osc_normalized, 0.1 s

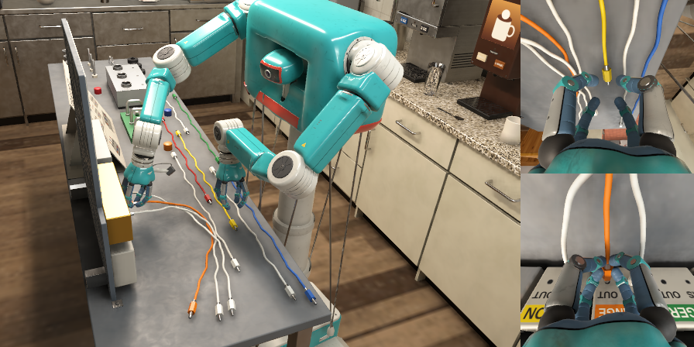R 527 -78 68, 23 -2 -97, 76 63 17, 13, tips 0 -10 121, 12 0 122, 0 16 123, -16 0 123. L 278 53 73, 4 24 -97, -83 -52 -17, 37, tips 0 25 123, 25 0 123, 0 -25 123, -25 0 123. Base. Camera 837 1052 881, -46 -71 -52, -86 51 6

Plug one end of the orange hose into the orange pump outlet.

[0.011, -0.001, 0.002, 0.000, 0.000, 0.000, 1.00, 0.000, 0.000, 0.000, 0.000, 0.000, 0.000, 0.000, 0.000, 0.000, 0.000, 0.000, 0.000, 0.000, 0.000, 0.000, 0.000, 0.000, 0.000, 0.41, 0.000, 0.000, 0.000, 0.000, 0.000, 0.000, 0.000, 0.000, 0.000, 0.000, 0.000, 0.000, 0.000, 0.000, 0.000]
